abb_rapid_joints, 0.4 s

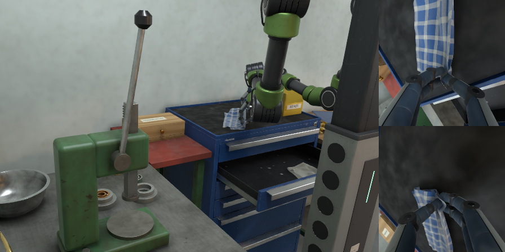R joints 4 7 92 53 -62 118, 608 -137 997, 26 29 -92, -61 -68 -39, 0, tips 0 -8 145, 12 5 147, -12 3 147. L joints -34 7 102 17 -108 86, 455 2 998, 30 28 -91, -61 -68 -40, 0, tips 0 8 145, 12 -2 147, -12 -4 146. Torso joints 785. Base. Camera -721 1038 1489, 80 -50 -33, -52 -85 6
T_ROB_R: MoveAbsJ [3.9,6.6,92.4,52.9,-61.8,117.9], vmax, fine, tool0;
T_ROB_R: g_MoveTo 0.0;
T_ROB_R: Set_thumb [0.0,-8.4,144.8];
T_ROB_R: Set_index [11.5,4.7,147.0];
T_ROB_R: Set_middle [-11.5,2.9,146.9];
T_ROB_L: MoveAbsJ [-33.6,6.8,101.6,17.1,-108.1,86.0], vmax, fine, tool0;
T_ROB_L: g_MoveTo 0.0;
T_ROB_L: Set_thumb [0.0,7.8,145.0];
T_ROB_L: Set_index [11.5,-2.3,146.7];
T_ROB_L: Set_middle [-11.5,-4.2,146.3];
Set_torso [785.0];
Set_base [0.0,0.0,0.0];

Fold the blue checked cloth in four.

T_ROB_R: MoveAbsJ [5.8,5.0,92.4,55.1,-62.1,115.0], vmax, fine, tool0;
T_ROB_R: Set_thumb [0.0,17.2,130.0];
T_ROB_R: Set_index [11.5,-16.9,135.3];
T_ROB_R: Set_middle [-11.5,-17.7,135.5];
T_ROB_L: MoveAbsJ [-35.9,7.6,99.0,16.7,-107.7,88.9], vmax, fine, tool0;
T_ROB_L: Set_thumb [0.0,-18.8,129.2];
T_ROB_L: Set_index [11.5,18.5,134.8];
T_ROB_L: Set_middle [-11.5,16.6,135.3];
Set_base [0.1,-0.1,0.0];
